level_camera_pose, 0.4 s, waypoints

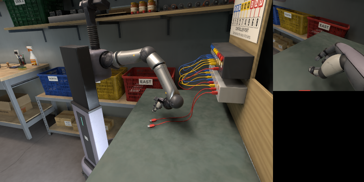R 68 464 816, -61 76 24, 19 -16 97, 10, tips 12 23 104, 13 56 105, 6 36 63, -8 34 55. Base. Camera 521, -3 39 92, 100 7 0
R517616454439576524519484597010t500500500i500500500m500500500r500500500 B500500500

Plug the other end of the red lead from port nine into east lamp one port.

Rt499500500r500500499 B478490520
